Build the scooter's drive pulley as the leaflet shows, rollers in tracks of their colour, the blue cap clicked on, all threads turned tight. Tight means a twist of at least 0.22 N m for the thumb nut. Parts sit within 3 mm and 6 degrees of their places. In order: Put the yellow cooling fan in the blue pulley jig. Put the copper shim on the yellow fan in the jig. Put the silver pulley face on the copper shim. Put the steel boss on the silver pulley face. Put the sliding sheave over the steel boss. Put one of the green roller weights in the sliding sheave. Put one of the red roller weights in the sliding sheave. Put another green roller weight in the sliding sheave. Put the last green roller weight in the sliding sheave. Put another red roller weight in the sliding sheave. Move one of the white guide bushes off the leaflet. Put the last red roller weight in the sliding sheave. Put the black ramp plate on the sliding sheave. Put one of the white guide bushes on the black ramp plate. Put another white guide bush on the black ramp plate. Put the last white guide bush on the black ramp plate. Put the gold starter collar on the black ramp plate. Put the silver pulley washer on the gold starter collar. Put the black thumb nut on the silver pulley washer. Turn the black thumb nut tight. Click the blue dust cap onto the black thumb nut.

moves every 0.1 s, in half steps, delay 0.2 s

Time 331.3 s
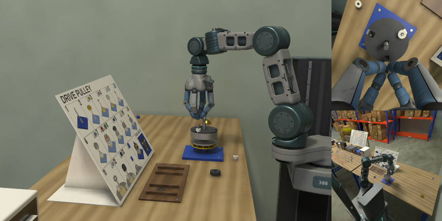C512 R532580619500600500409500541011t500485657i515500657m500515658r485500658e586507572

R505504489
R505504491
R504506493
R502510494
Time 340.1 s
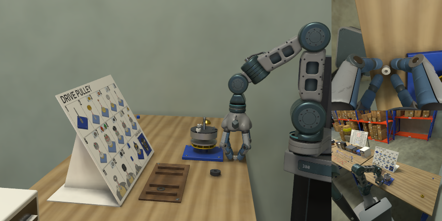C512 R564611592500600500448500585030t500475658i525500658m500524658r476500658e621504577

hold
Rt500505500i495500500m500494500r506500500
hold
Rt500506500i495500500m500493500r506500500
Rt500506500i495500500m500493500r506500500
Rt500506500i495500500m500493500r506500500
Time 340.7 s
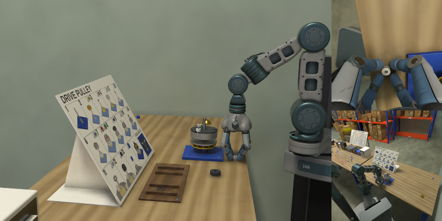C512 R564611592500600500448500585021t500479658i521500658m500520658r480500658e621504577

Rt500501500i495500500m500498499r506500500
Rt500503498i498500498m500495497r504500498
Rt500506497i493500496m500490495r508500495
Rt500509496i489500494m500486493r512500493
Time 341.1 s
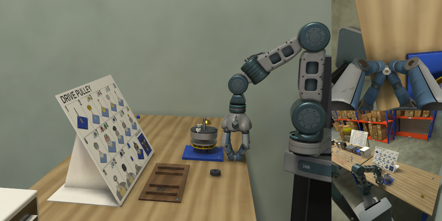C512 R564611592500600500448500585015t500482659i518500659m500517659r484500659e621504577

Rt500510496i487500494m500485493r513500493
R500498500
R500492500
R500482500
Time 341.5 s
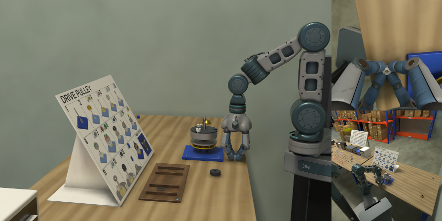C512 R564611592500600500448500585012t500484658i517500657m500515658r485500657e621504577

R500468500t500507496i490500495m500488494r510500495
R500458500t500506497i492500496m500490495r508500496
R500470500
Rt500507496i490500495m500488494r510500495
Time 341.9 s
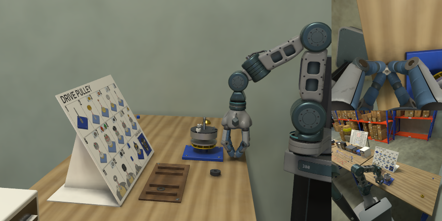C512 R564606592500600500448500585012t500484658i517500657m500515658r485500658e625504576

Rt500506497i491500496m500489495r508500496
hold
hold
R503480511
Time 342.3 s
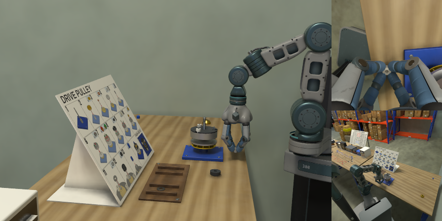C512 R564603592500600500448500585013t500484657i517500657m500515658r485500658e626504576

R506460523500498500500
R507436538500496500500e519502487
R502420549500494500500t500507497i490500495m500488494r510500495
R489414555501494498500t500508496i489500494m501487493r511500494
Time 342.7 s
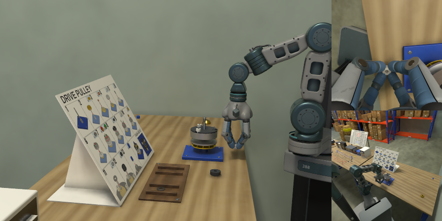C512 R565598595500600500447500585013t500484657i517500657m500515658r485500658e629504574

R471420558501494498500t500509496i487500494m501485492r512500494
R443442549i488500494
R424464537501496498500m501486493
R424490522501496498500m501486493
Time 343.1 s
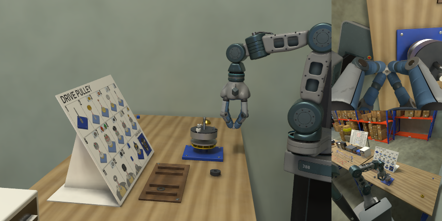C512 R561581606500600500443499582012t500484657i517500657m500515658r485500657e624504576

R443504509500496500500
R470506501
hold
Rt500506497i492500496m501490495r507500496
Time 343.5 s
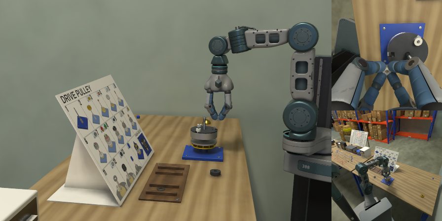C512 R548578610501600500441500581011t500484657i516500657m500515658r486500657e613504582

Rm501490495
Rm501490495
R499502497m501490495
R498504493
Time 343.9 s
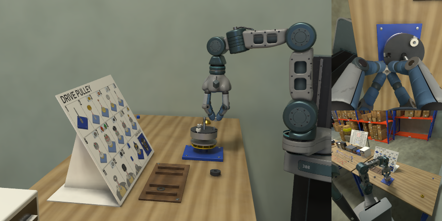C512 R548579610500600500441500581012t500484657i517500657m500515658r485500657e613504582

R497506491
R497506491
R497504491
R495504490
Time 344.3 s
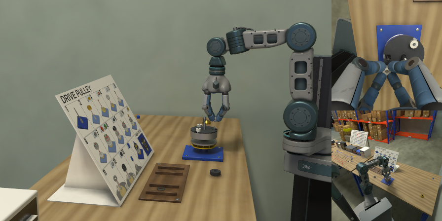C512 R547580609500600500441500581012t500484657i517500657m500515658r485500657e613504582

R495506490
R497506491
R497506491
R498506493
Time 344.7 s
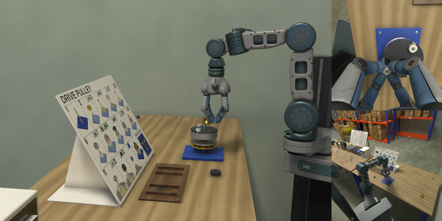C512 R546581607500600500441500581012t500484657i517500657m500515658r485500657e613504582

R499510497
R500512500
R500512500
R500510500
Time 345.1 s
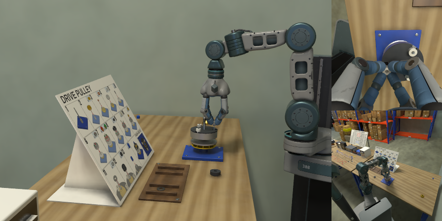C512 R546583606500600500441500581012t500484657i517500657m500515658r485500657e612504582

R500512500
R500512500
R500512500
R500510500i491499496m501490495r507499497
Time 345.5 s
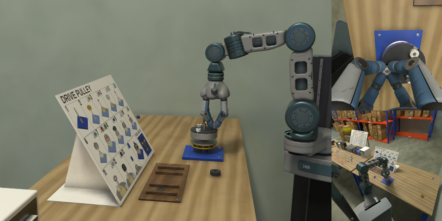C512 R546585606500600500441500581012t500484657i517500657m500515658r485500657e612504582

Rm501490495
Rm501490495
Rm501490495r507499497
Ri491499496m501490495r507499497
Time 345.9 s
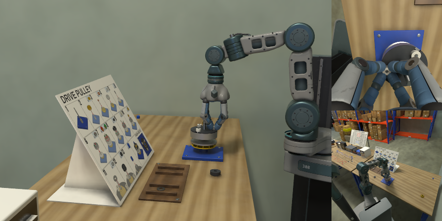C512 R546587606500600500441500581012t500484657i516500657m500515658r485500657e612505582

Rt500505498i493499497m501491496r506499498
Rt500502499i497500499m500496498r503500499
Rt500499500i501500500m500501500r499500500
Rt500497500i503500500m500503500r497500500
Rt500496500i505500500m500505500r495500500
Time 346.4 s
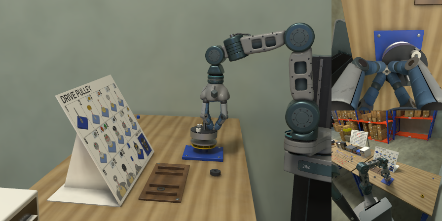C512 R546587606500600500441500581013t500483658i517500657m500515658r485500658e612505582

Rt500493500i507500500m500509500r492500500
Rt500495500i504500500m500507499r494500500
Rm500504499
hold
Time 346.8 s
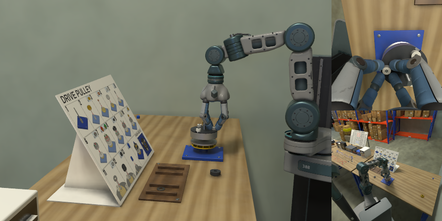C512 R546587606500600500441500581025t500477658i523500657m500522658r479500658e612505582

R500496500
R500488500
R500454500
R500418500
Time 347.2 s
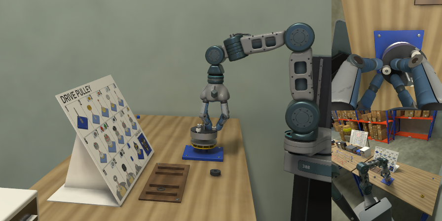C512 R546586606500600500441500581029t500476658i523500657m500524657r476500658e612504582

R502428501
R500468500
R500494500
hold
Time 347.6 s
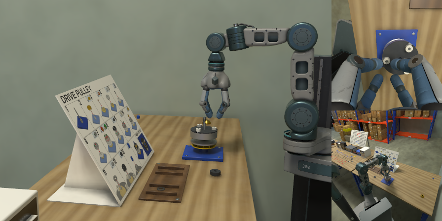C512 R546573606500600501441499581029t500476658i523500657m500524657r476500658e614504582

hold
Rt500498500i502500500m500502500r502500500
hold
Ri502500500r502500500
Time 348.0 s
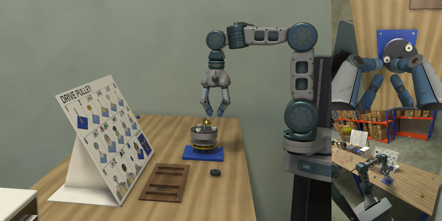C512 R546573606500600500441500581032t500474658i525500657m500525657r478500658e614504582

Ri502500500r502500500
Ri502500500r502500500
Ri502500500r502500500
Ri502500499r502500500
Ri502500499r502500500
Ri502500499r502500500
Ri502500500r502500500
Ri503500500r503500500
Ri503500500
Ri503500500
Ri504500500 B500500498
Ri504500500 B500500491
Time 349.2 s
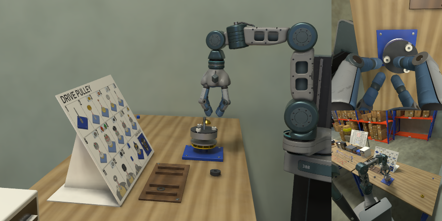C512 R546573606500600500441500581033t500474658i531500657m500526657r484500658e614504582

Ri504500501 B501500480
Ri504500501 B502500468
R497500501i504500501 B502500459
Ri504500500 B503500451
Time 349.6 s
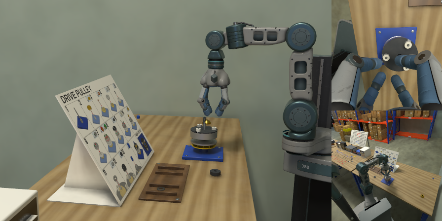C512 R545573610500600500445500583033t500474658i535500657m500526657r484500658e611504584

Ri503500500 B503500443
Ri503500500 B503500436
R501500503i504500500 B503500430
B504500426
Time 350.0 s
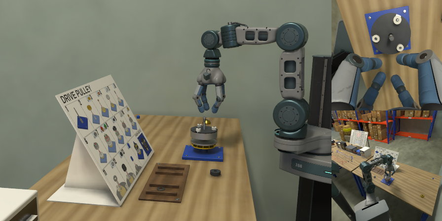C512 R544573626500600500458500591033t500474658i540500657m500526657r484500658e604504591

Ri504500500 B504500423
B504500422
B504500421
B504500422
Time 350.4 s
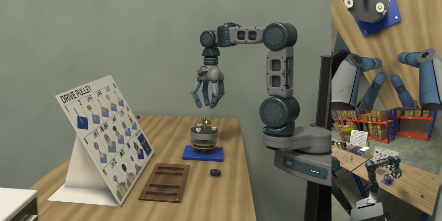C512 R547573651500600500480500598033t500474658i544500658m500526657r484500658e597504602

B504500425
B503500430
B503500435
B503500441
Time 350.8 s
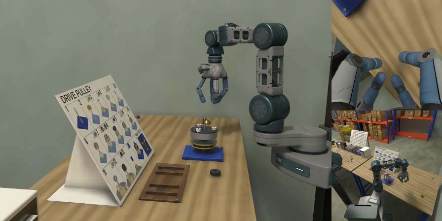C512 R555573674500600500504500600033t500474658i545500658m500526657r484500658e593504614

B503500449
B502500458
R499500497 B501500467
B501500477
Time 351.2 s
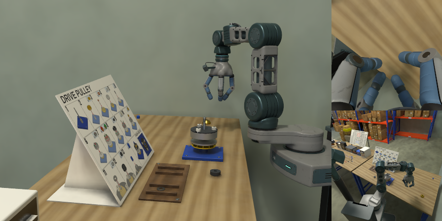C512 R565573689500600500521500598033t500474658i545500658m500526657r484500658e592504623

B501500487
hold
hold
hold
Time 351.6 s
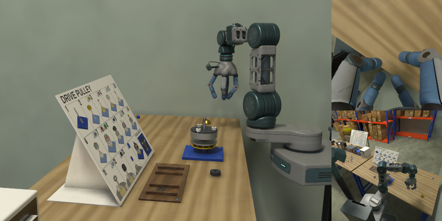C512 R568573694500600500527500596033t500474658i545500658m500526657r484500658e592504626

hold
R501506504500486500500
R500514508500470500500
R497522516500452500500
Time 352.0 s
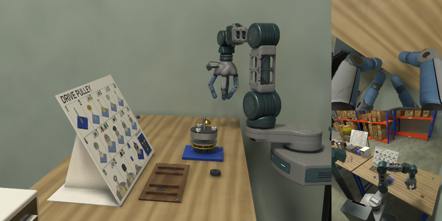C512 R568574694500600500523500597033t500474658i545500658m500526657r484500658e592504626

R495528522500438500500
R492530525500432500500
R492528525500430500500
R490526524500430500500
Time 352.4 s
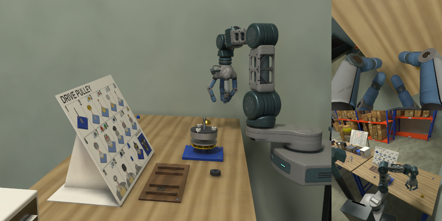C512 R568579698500600500482500598033t500474658i545500658m500526657r484500658e591505631

R490526526500432500500
R487526527500432500500
R487524527500430500500
R485522527500430500500
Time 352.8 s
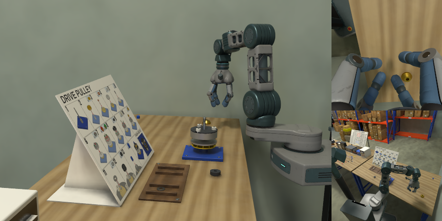C512 R565585704501600500437500578033t500474658i545500658m500526657r484500658e590505638

R485520529501432503500
R485520529501432503500
R485520529500430500500
R483520528500430500500
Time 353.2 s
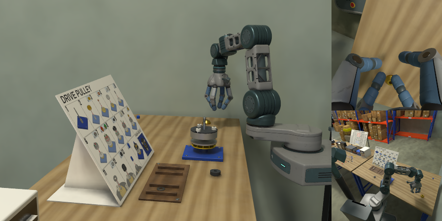C512 R562589710500600500407500537033t500474658i545500658m500526657r484500658e589506645

R481520528500430500500
R483518528502432501500
R481518528502432501500
R481516528500430500500
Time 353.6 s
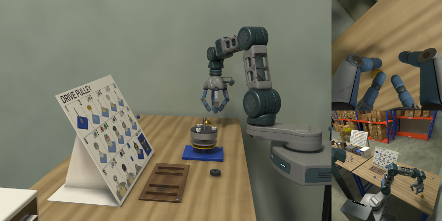C512 R559593716500600500401500487033t500474658i545500658m500526657r484500658e587508652

R480516529500430500500
R480516529499432502500
R478516529499432502500
R480514529500432500500
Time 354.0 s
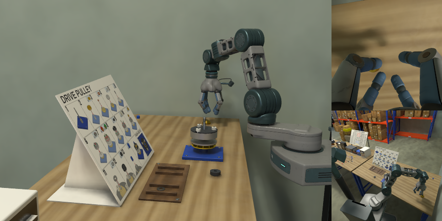C512 R555597722500600500419500441033t500474658i545500658m500526657r484500658e585510660

R478514529502430501500
R478514529502430501500
R479512527500434500500
R483510522500448500500
